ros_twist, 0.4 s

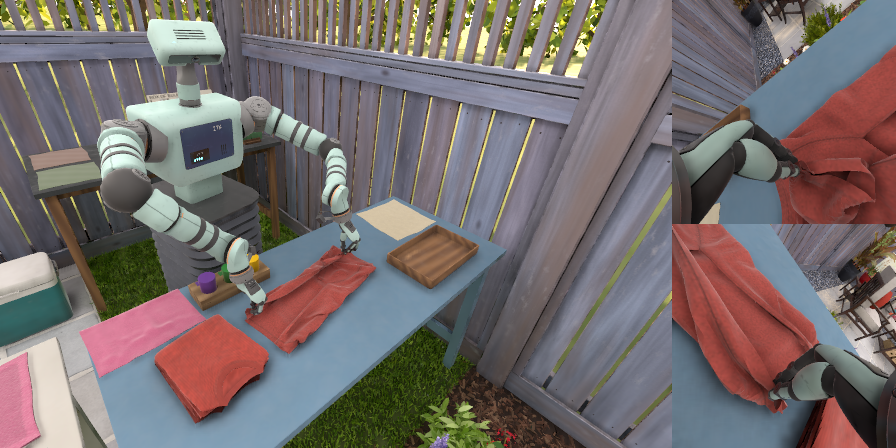R 453 -172 41, -27 0 -96, 96 2 -27, 0, tips 14 34 106, 19 44 106, 4 42 106. L 534 167 98, -25 -1 -97, -95 -18 25, 0, tips 13 -33 106, 18 -43 106, 5 -42 105. Base. Camera 1033 -602 775, -49 69 -53, 80 60 4

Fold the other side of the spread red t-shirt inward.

right_twist: {linear: {x: 0.014, y: 0.001, z: -0.018}, angular: {x: 0.01, y: 0.11, z: 0.02}}
right_gripper: {position: 0.000}
right_thumb: {thumb_x: 0.000, thumb_y: 0.000, thumb_z: 0.000}
right_index: {index_x: 0.000, index_y: 0.000, index_z: 0.000}
right_middle: {middle_x: 0.000, middle_y: 0.000, middle_z: 0.000}
left_twist: {linear: {x: 0.051, y: 0.000, z: -0.059}, angular: {x: 0.08, y: 0.11, z: 0.32}}
left_gripper: {position: 0.000}
left_thumb: {thumb_x: 0.000, thumb_y: 0.000, thumb_z: 0.000}
left_index: {index_x: 0.000, index_y: 0.000, index_z: 0.000}
left_middle: {middle_x: 0.000, middle_y: 0.000, middle_z: 0.000}
cmd_vel: {linear: {x: 0.000, y: 0.000}, angular: {z: 0.000}}
